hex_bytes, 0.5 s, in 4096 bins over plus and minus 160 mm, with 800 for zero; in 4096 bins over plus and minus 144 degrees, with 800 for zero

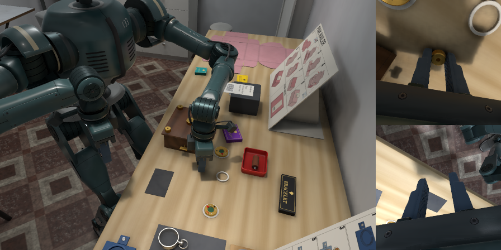R -208 513 506, 0 100 0, -52 0 86, 31. L 51 632 578, -1 100 -1, 6 -1 -100, 20. Base. Camera 646, 1 63 77, 100 -2 0

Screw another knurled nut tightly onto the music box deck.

800800800800800800B7680B80379F800800800FFF800800800
